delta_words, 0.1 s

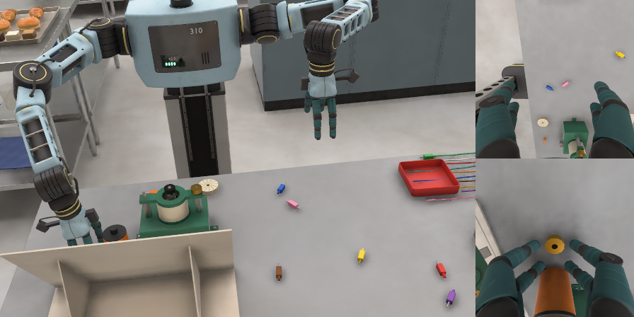R -413 866 875, 17 98 2, -10 0 99, 42, tips 18 -29 131, 19 29 131, -19 23 130, -19 -23 130. L 169 649 1085, 0 100 0, 8 0 -100, 112, tips 19 66 131, 19 -66 131, -19 -66 131, -19 66 131. Base. Camera 885, -3 57 82, 100 6 0

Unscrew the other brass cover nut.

R right 0 tipaway 0 close 2t500501500i500499500m500503501r500497501 L right 0 tipaway 0 B500500500
